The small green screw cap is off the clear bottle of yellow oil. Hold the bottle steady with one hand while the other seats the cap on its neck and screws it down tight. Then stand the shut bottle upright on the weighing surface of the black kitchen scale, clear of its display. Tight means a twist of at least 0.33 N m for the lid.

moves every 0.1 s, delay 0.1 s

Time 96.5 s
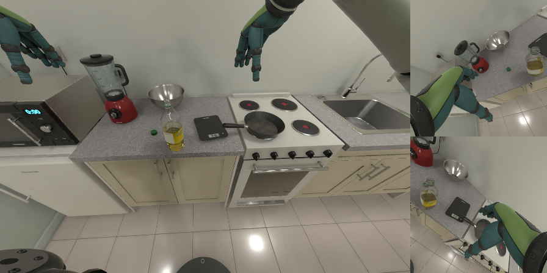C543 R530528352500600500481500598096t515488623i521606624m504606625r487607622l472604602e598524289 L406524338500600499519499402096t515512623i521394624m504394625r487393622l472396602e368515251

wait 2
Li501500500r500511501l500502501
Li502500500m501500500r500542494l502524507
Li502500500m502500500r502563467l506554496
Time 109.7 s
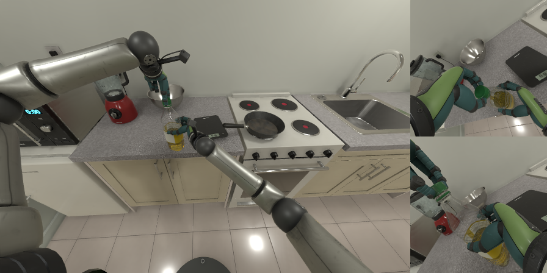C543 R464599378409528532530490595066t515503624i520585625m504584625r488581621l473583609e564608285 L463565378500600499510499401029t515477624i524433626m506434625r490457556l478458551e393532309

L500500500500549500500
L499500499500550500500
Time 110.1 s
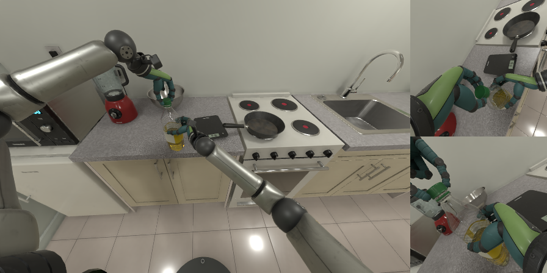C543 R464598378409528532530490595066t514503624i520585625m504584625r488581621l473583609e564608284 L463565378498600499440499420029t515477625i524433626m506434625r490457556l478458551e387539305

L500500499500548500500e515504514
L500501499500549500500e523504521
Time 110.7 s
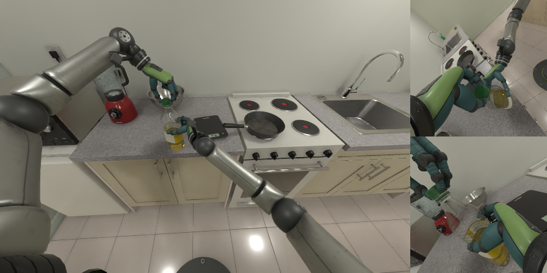C543 R464598378409528532530490595066t514503624i521585625m504584625r488581621l473583609e564608284 L463565378500600500401500511029t515477625i524433626m506434625r490457556l478458551e399542315

Lt503479494
L499501500500500501500
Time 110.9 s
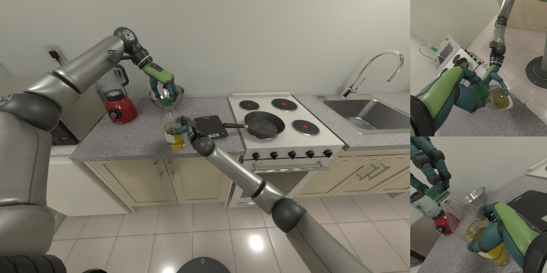C543 R464598378409528532530490595066t514503624i521585625m504584625r488581621l473583609e564608284 L463565378501600500403501524029t515477625i524434626m507434625r490457556l478458551e402542317

hold
Lt502484497i499509498m499506498
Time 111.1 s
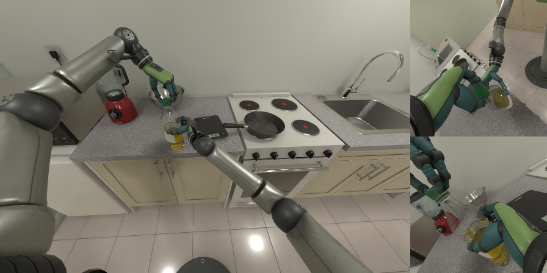C543 R464598378409528532530489595066t514503624i521585625m504584625r488581621l473583609e564608285 L463565378501600500403500524029t515477624i524434625m507434625r490457556l478458551e402542318

Lt501495499i500503499m500502499
Lt500501500i500499500m500499500
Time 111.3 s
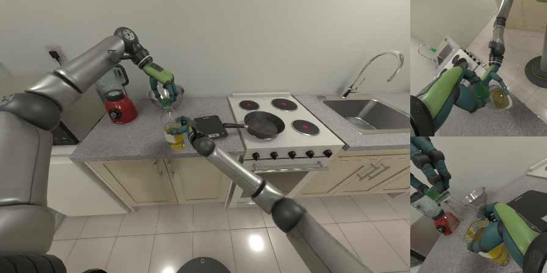C543 R464598378409528532530489595066t514503624i521585625m504584625r488581621l473583609e564608285 L463565378500600500403500524029t515477624i524433625m506434625r490457556l478458551e402542318

Lt500501500i500499500
Lt500502500i500498500m500498500
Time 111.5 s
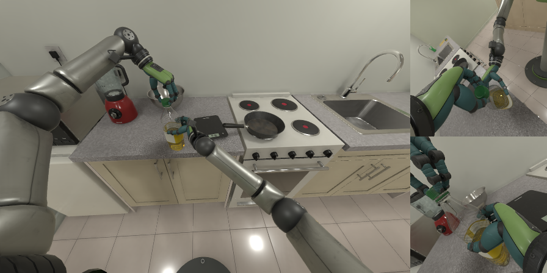C543 R464598378409528532530489595066t514503624i521585625m504584625r488581621l473583609e564608285 L463565378500600500403500524031t514479624i524433625m506433625r490457556l478458551e402542318

Lt500502500i500498500m500498500
L500500500t501505500i499493500m500493500r500501501l500501501
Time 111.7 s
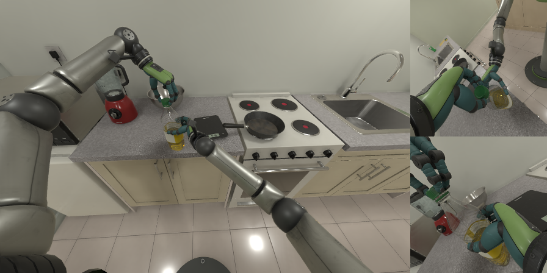C543 R464598378409528532530489595066t514503624i521585625m504584625r488581621l473583609e564608285 L463565378500600500403500524033t514480625i524432625m506432625r490457556l478458551e402542318

L500500500500501500500i500492500m500490500r500503503l500501504
L500500500500499500500r500502506l500501503
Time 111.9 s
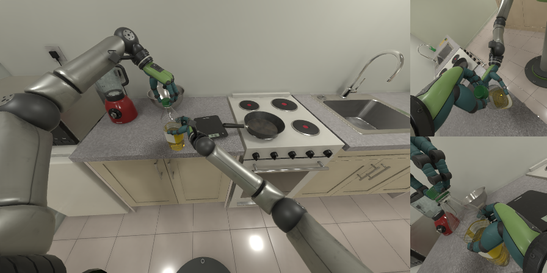C543 R464598378409528532530490595066t515503624i521585625m504584625r488581621l473583609e564608284 L463566378500600500403500524037t514481625i524429625m506429625r490458556l478459551e402542318

Rt503518500r499498501 L500499500500487500500t500501500m500497500r500501504l501501505
L500499500500473500500r500500503l501501504
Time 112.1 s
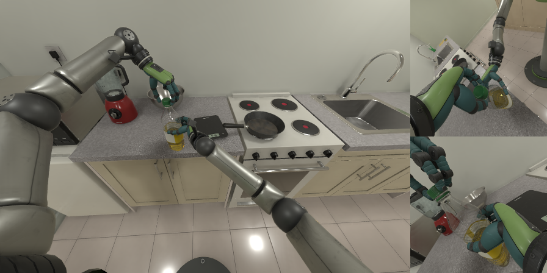C543 R464599378409528532530490595066t515503624i521585625m504584625r488581621l473583609e564608284 L463566378500600500403500524046t515484625i524424625m506422625r490460559l478460554e402542317

L499499499500460500500r500500502l501501504e470497478
L499500499500452500500r500500502e469494474
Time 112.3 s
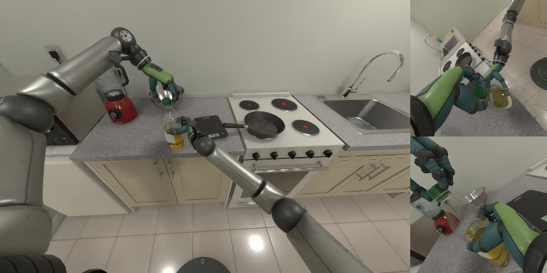C543 R464599378409528532530490595066t515503624i520585625m504584625r487581622l473583609e564608284 L463566378499600500400499504047t515484625i524423625m506422625r490460562l479460557e397543315

L500499499500449500500t500499500r500500502e475493477
Rt501518500r501499500 L501499500500451499500r500500502l500500501e484492483
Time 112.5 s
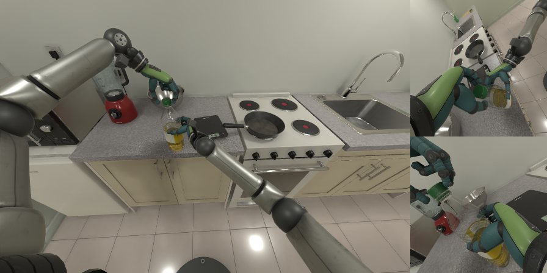C543 R464599378409528532530490595066t516503624i520585625m504584625r487581622l473583609e564608285 L463566378499600500405499468047t515484625i524423625m506422625r490460563l479461559e390541309

L500499500500452499500r500500502e491490489
L500500499500452500500r500500502
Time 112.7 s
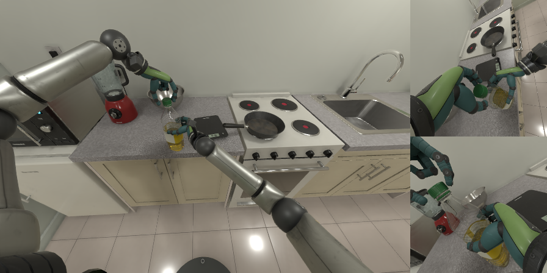C543 R464599378409528532530490595066t516503624i520585625m504584625r487581622l473583609e564608285 L463566378499600500424499435046t515484625i524423625m506423625r490460564l479461559e387539305

L500500500500450500500
L500500500500448500500
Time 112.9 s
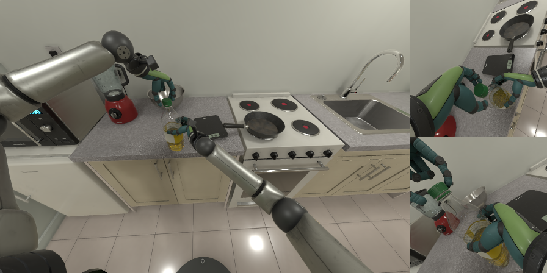C543 R464599378409528532530490595066t515503624i520585625m504584625r488581622l473583609e564608285 L463566378499600500452499412046t515484625i524423625m506423625r490460565l478461559e386537304

L500500500499446500500e524482517
L500500501499446500500e532481521
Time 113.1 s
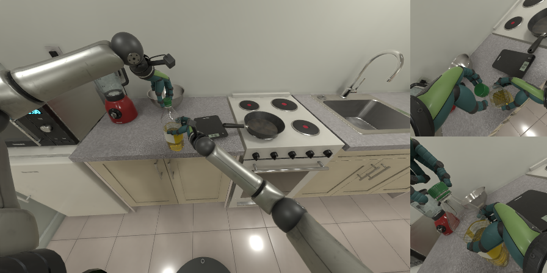C543 R464599378409528532530490595066t515503624i520585625m504584625r488581622l473583609e564608285 L463566377500600500489500401046t515484625i524423625m506423625r490460566l479461560e389535306

L500500501500452501500e533485520
L500501500499461501500e530490517
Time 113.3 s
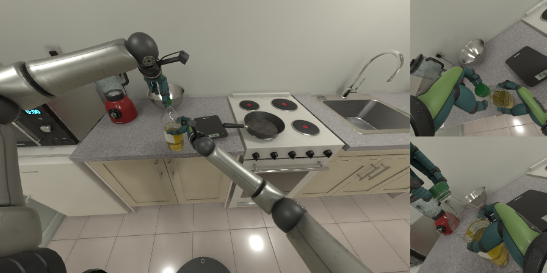C543 R464599378409528532530490595066t515503624i520585625m504584625r488581622l473583609e564608285 L462565378501600500530500404046t515484625i524423625m506423625r490460566l479461560e396530311

L500500500499474500500
hold
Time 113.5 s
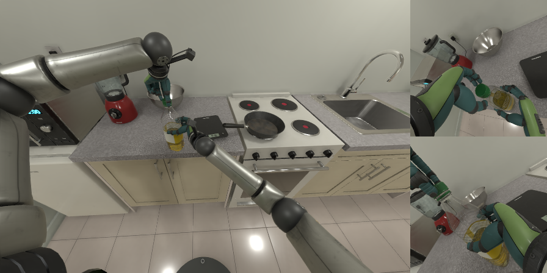C543 R464599378409528532530490595066t515503624i520585625m504584625r488581622l473583609e564608284 L462565378500600500557500418046t515484625i524423625m506423625r490460566l479461560e402528314

hold
Rt500518500i501490500r500498499 L500500499500500501500
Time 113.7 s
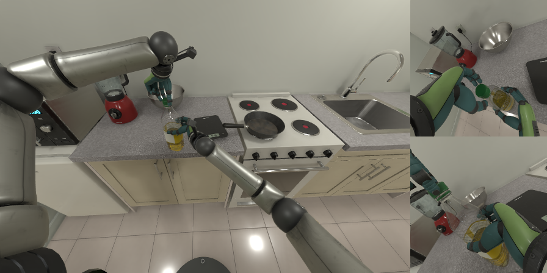C543 R464599378409528532530490595066t515503624i520585625m504584625r488581622l473583609e564608284 L462565378501600500564500423046t515484625i524423625m506423625r490460566l479461560e404528315

hold
Lt500499500i500501500
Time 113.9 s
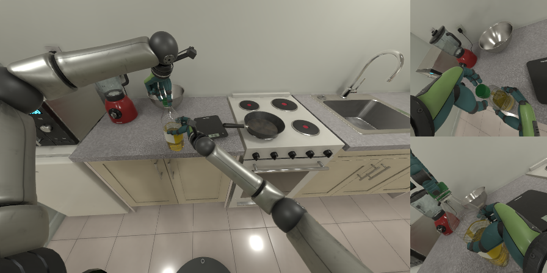C543 R464599378409528532530490595066t515503624i521585625m504584625r488581622l473583609e564608284 L462565378500600500564500423046t515484625i524423625m506423625r490460566l479461560e404528316

Lt500495500i500505500m500504500
hold
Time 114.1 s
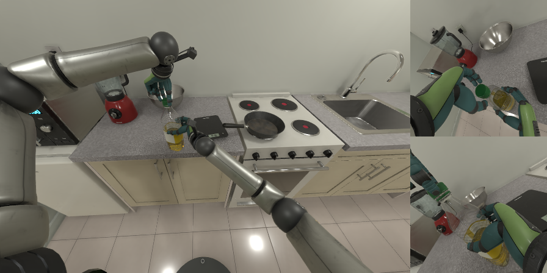C543 R464599378409528532530490595066t515503625i521585625m504584625r487581622l473583609e564608285 L462565378500600500564500423046t515484625i524423625m506423625r490460566l479461560e404528316

Lt500495500i500505500m500504501
Lt500495500i500505500m500504501
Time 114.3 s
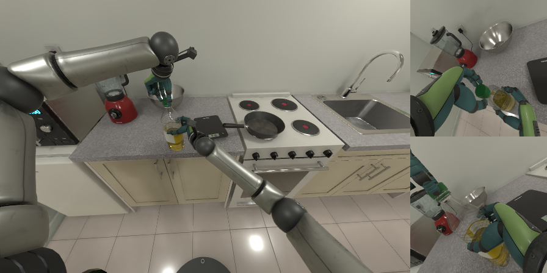C543 R464599378409528532530490595066t515503625i521585625m504584625r487582622l473583609e564608284 L462565378500600500564500423039t515480625i524427625m506425625r490460566l479461560e404528316

Li500505500m500505500
Lt500495500i500503500m500506500
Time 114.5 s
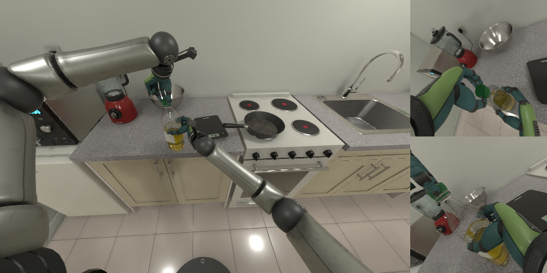C543 R464599378409528532530490595066t514503625i521585625m504584625r487582622l473583609e564608284 L462565378500600500564500423035t515478625i524429626m506427626r490460566l479461560e404528316

Lt500501500i499500500m500506500
L500500500499501500500m500505500
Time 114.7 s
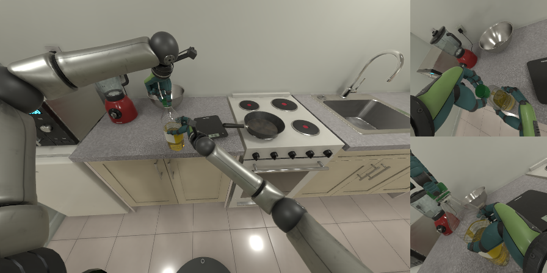C543 R464599378409528532530490595066t514503625i521585625m504584625r487582622l473583609e564608284 L462565378500600500564500423032t515477625i524430626m506431625r490460566l479461560e404528316

L500500500500508500500t501489497i499506498m500504498
L500501500500519500500t502473493i499513497m500509496r500500497l500500498
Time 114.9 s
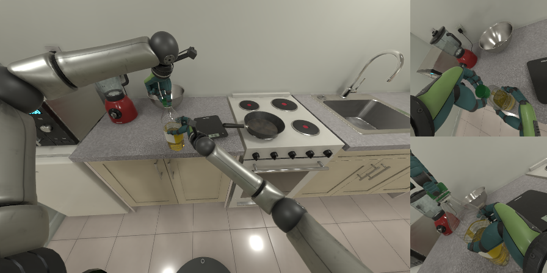C543 R464599378409528532530490595066t514503624i521585625m504584625r487582622l473583609e564608285 L462565378500600499564500423032t515479625i523430626m506433626r490460566l479461560e404528316

L500500500500530500500t502474493l501500497
L500500500500539499500t502472491i499514496m499510495r500500497e472509482
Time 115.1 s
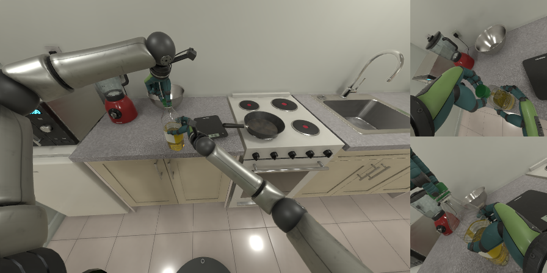C543 R464599378409528532530490595066t514503625i521585625m504584625r487582622l473583609e564608284 L462565378499600499553500415029t515476624i524431625m506434625r490460565l478461559e401529314

L500500500500544499500t503470489i498517495m499513494r500500497l501499497
L499499499501545500500t503468488i497518495m499514494r500500497
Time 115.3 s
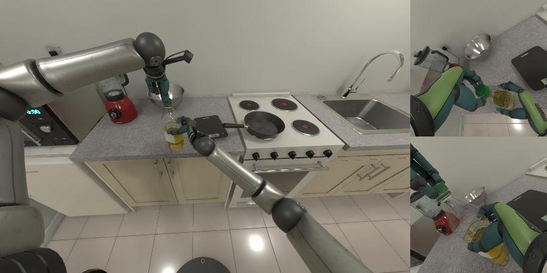C543 R464599378409528532530490595066t514503625i521585625m504584625r487582622l473583609e564608284 L463566378499600499526499403028t515475624i524431626m506434625r490460563l479461557e395531310

L499499499501546500500t504465486i497520494m500515494r500500497l500500498
L500499500500546499500t504462484i497522493m500516493r500500497l500500498
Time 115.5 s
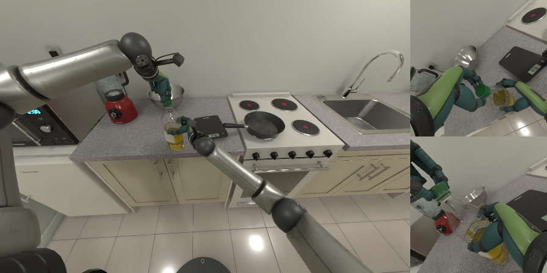C543 R464599378409528532530490595066t514503625i521585625m504584625r487582622l473583609e564608284 L463566378499600499492499400027t515474624i524431625m506434625r490460561l479460555e390534307

Rt503518500i499491500r500497500 L500500500500546499500m500517493l500500498e492509494
L500500500500545499500r500499498l500499498
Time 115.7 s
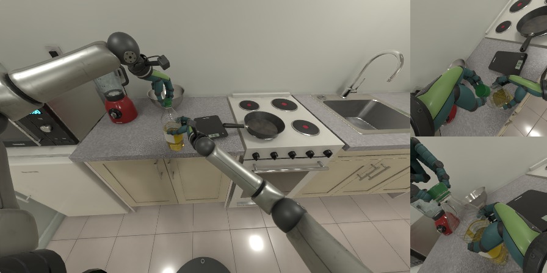C543 R464598378409528532530490595066t514503625i521585625m504584625r487582622l473583609e564608284 L462566378499600500458499409027t515474624i524431626m506434625r490460560l479460554e387537305

L499500500500546500500r500499498l500499498
L499500500500546500500
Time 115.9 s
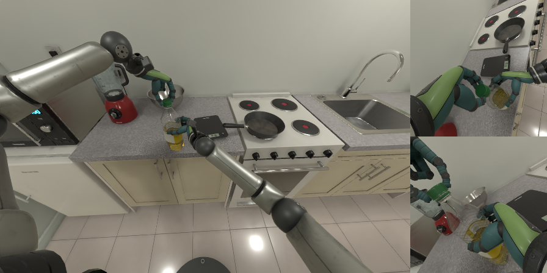C543 R464598378409528532530490595066t514503625i521585626m504584625r487582622l473583609e564608284 L463566378499600500430500429027t515474624i524431626m506434625r490460558l479460553e386539304

L500500499500540500500
L500500499500530500500t505463484r499499499l500499499
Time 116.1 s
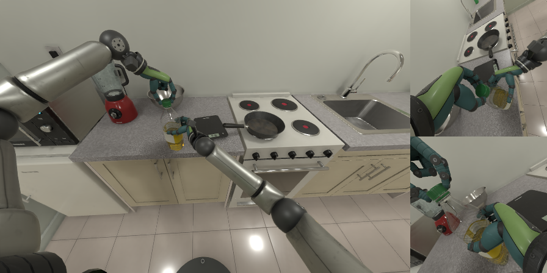C543 R464598377409528532530490595066t514503625i521585626m504584625r487582622l473583609e564608284 L462566378500600500410500457027t515474624i524431626m506434625r490459557l478459552e389541307

L500500499500522500500e513499511
L500500500500517501500e511497509
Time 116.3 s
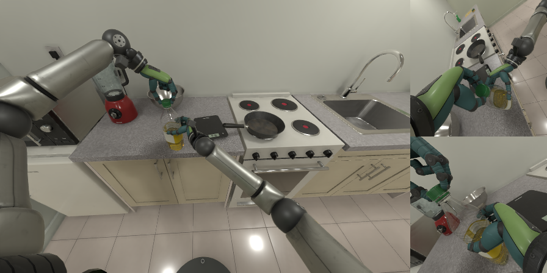C543 R464598377409528532530489595067t514502625i521584626m504584625r487582622l473583609e563608284 L462566378500600501402500479027t515474624i524430626m506434625r490459557l478459551e392542310

L500500500500515501500r500498499
L500500499500514501500
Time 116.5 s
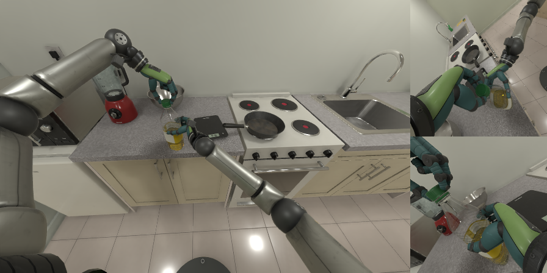C543 R464598377409528532530489595067t514502625i521584626m504584625r487582622l473583609e563608284 L463566378500600501400500493027t517474624i524430626m506434625r490459556l478458551e394542312

Rt505519500m500498500 L499500499500514501500
L500500499499514501500t498463484i497524492m500515493
